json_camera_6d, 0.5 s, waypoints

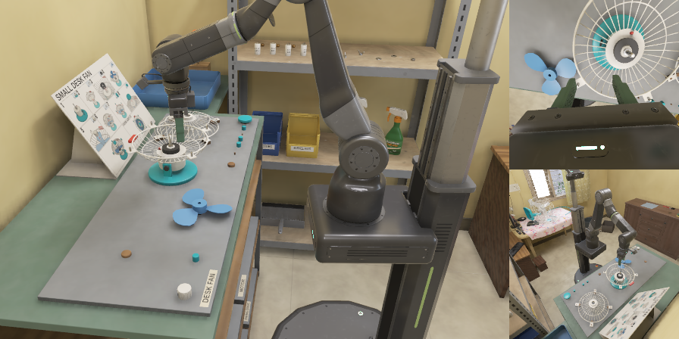R -206 -104 1242, -2 86 51, -18 -50 85, 61. Base. Camera 1578, 1 -86 -51
{"arm": {"position": [-0.206, -0.104, 1.242], "rotation": [-0.984, 0.077, -0.161, -0.178, -0.503, 0.846], "gripper": 0.061}, "base": [0.000, 0.000, 0.000]}

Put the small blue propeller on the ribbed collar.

{"arm": {"position": [-0.155, -0.011, 1.166], "rotation": [-0.942, 0.161, -0.293, -0.334, -0.478, 0.812], "gripper": 0.057}, "base": [0.000, 0.001, 0.000]}
